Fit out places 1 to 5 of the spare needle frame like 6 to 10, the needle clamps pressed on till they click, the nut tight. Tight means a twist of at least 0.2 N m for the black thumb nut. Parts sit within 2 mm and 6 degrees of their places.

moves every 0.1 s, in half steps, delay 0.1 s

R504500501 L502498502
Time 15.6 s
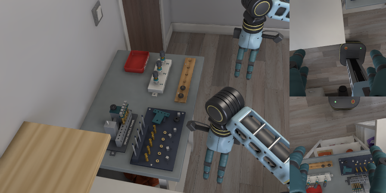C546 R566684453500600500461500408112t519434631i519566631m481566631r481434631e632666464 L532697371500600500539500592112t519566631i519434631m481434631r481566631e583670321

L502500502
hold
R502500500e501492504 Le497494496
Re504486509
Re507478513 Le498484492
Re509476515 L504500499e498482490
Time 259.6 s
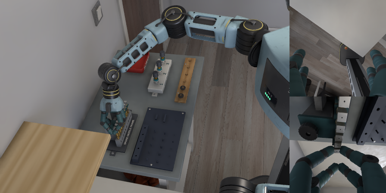C546 R445738432494590457599500486006t519488631i519510632m481507631r481495631e510669497 L528697314500600500464500593112t519566631i519434631m481434631r481566631e602626299

R502498502500504500500
R502498500500510500500e500492500
R502498500500516500500
R500498500500518502500
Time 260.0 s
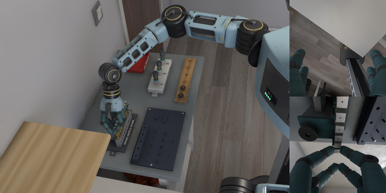C546 R445738432492590457598500482006t519488631i519510632m481507631r481495631e511669498 L528697314500600500464500593112t519566631i519434631m481434631r481566631e602626299

R500498502500516500500
hold
R502498500500504500500
R502498500
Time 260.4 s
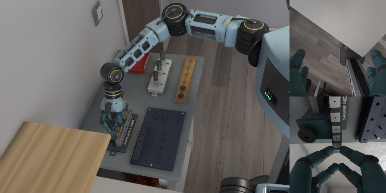C546 R444738433489590458596500474006t519488631i519510632m481507631r481495631e511667499 L528697314500600500464500593112t519566631i519434631m481434631r481566631e602626299

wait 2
Rt500503499i500495498m500496498r500504498
R502496502t500501500i500499500m500499500r500499500
Rt500498500i500502500m500502500r500498500
R502494500t500496500i500504500m500504500r500496500
Rt500489500i500512499m500512500r500486500
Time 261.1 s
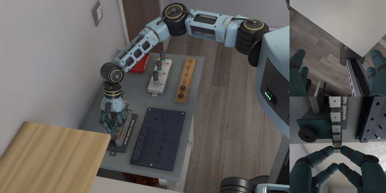C546 R444738433488590458596500473009t519487631i519511632m481508631r481493631e511667499 L528697314500600500464500593112t519566631i519434631m481434631r481566631e602626299

R504494499t500479500i500522499m500523500r500475500
R504486501t500470500i500530499m500532500r500466500
R504474501t500465499i500535499m500538500r500462499
R513460502506500499500t500471499i500532499m500534499r500466499
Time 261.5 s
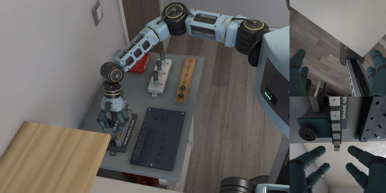C546 R444736433488590458596500473049t519466632i519531632m481528631r481472632e511667499 L528697314500600500464500593112t519566631i519434631m481434631r481566631e602626299

R525450501514500497500t500483499m500523499r500477499
R545454501527498493500
R561462500538496488500
R571470500544496487500i500502500
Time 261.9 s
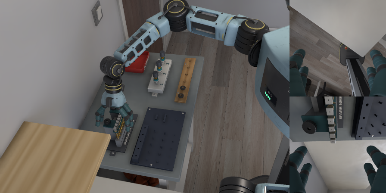C546 R448729433490593465596500474108t519437631i519561631m481561631r481439631e512663500 L528697314500600500464500593112t519566631i519434631m481434631r481566631e602626299

R572472502546496487500
R564476504541498490500
R552480504535498491500e491470473
R533488504521498494500
